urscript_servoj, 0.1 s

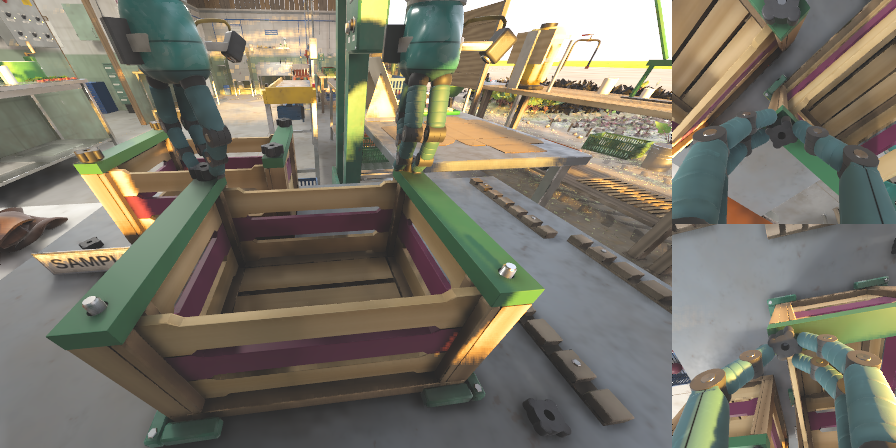R joints 92 33 -69 81 -95 92 57, 504 -25 191, 0 1 -100, -99 -16 0, 19, tips 0 -18 145, 12 21 147, -12 15 146. L joints 99 71 -91 113 -84 74 -59, 434 222 191, 0 0 -100, -49 -87 0, 19, tips 0 17 145, 12 -15 146, -12 -22 147. Torso joints 470. Base. Head 10 36. Camera 193 15 295, 79 14 -59, 18 -98 0
servoj([1.6112, 0.5738, -1.1961, 1.4163, -1.6510, 1.5970, 1.0027]) # right
rq_move(217) # right
set_thumb([0.000, -0.018, 0.145]) # right
set_index([0.012, 0.021, 0.147]) # right
set_middle([-0.012, 0.015, 0.146]) # right
servoj([1.7356, 1.2442, -1.5824, 1.9670, -1.4585, 1.2829, -1.0271]) # left
rq_move(217) # left
set_thumb([0.000, 0.017, 0.145]) # left
set_index([0.012, -0.015, 0.146]) # left
set_middle([-0.012, -0.022, 0.147]) # left
set_torso([0.470])
set_base([0.000, 0.000, 0.0000])
set_head([0.1798, 0.6336])

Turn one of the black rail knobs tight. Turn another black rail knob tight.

servoj([1.5936, 0.5596, -1.1809, 1.3880, -1.6636, 1.6068, 1.4789]) # right
rq_move(220) # right
set_thumb([0.000, -0.016, 0.145]) # right
set_index([0.012, 0.020, 0.146]) # right
set_middle([-0.012, 0.016, 0.146]) # right
servoj([1.7196, 1.2375, -1.5731, 1.9691, -1.4633, 1.2848, -1.5088]) # left
rq_move(222) # left
set_thumb([0.000, 0.017, 0.144]) # left
set_middle([-0.012, -0.019, 0.146]) # left
set_torso([0.472])
set_base([0.000, 0.000, 0.0001])
